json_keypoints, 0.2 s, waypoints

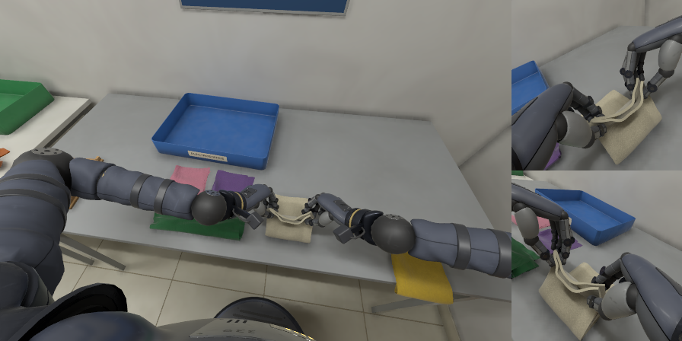R 401 -88 99, -3 42 -91, 91 39 15, 4, tips 15 37 124, 22 55 125, 4 57 125, -12 51 122, -28 53 109. L 401 15 100, 0 -43 -90, -93 34 -16, 1, tips 16 -39 124, 22 -55 125, 4 -55 125, -13 -50 122, -28 -52 109. Base. Head 10 52. Camera 124 13 646, 60 11 -79, 17 -98 0
{"right": {"points": [404.0, -137.9, 207.6, 390.3, -92.3, 96.8, 411.6, -83.2, 100.4], "thumb": [15.0, 37.5, 123.8], "index": [21.7, 54.7, 125.2], "middle": [3.7, 57.3, 124.8], "ring": [-12.5, 51.0, 122.0], "little": [-28.0, 52.8, 109.1]}, "left": {"points": [401.0, 65.9, 208.2, 391.1, 18.3, 98.0, 410.8, 11.1, 101.4], "thumb": [15.5, -38.9, 124.0], "index": [21.6, -55.4, 125.5], "middle": [4.0, -54.9, 124.8], "ring": [-12.6, -50.3, 121.9], "little": [-28.0, -52.4, 109.2]}, "base": [0.0, 0.0, 0.000], "head": [0.175, 0.909]}

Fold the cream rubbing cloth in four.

{"right": {"points": [446.3, -132.5, 196.9, 416.7, -92.3, 87.4, 435.4, -85.0, 86.8], "thumb": [16.9, 52.5, 118.2], "index": [20.4, 47.3, 122.1], "middle": [3.9, 52.5, 122.9], "ring": [-12.5, 51.4, 121.9], "little": [-27.9, 52.7, 109.1]}, "left": {"points": [443.9, 59.3, 197.2, 416.7, 17.1, 87.8, 435.7, 10.9, 87.3], "thumb": [16.4, -54.9, 117.9], "index": [20.3, -46.6, 122.0], "middle": [4.4, -51.7, 123.7], "ring": [-12.6, -50.7, 121.8], "little": [-27.1, -51.6, 109.2]}, "base": [0.0, 0.0, -0.001], "head": [0.177, 0.909]}
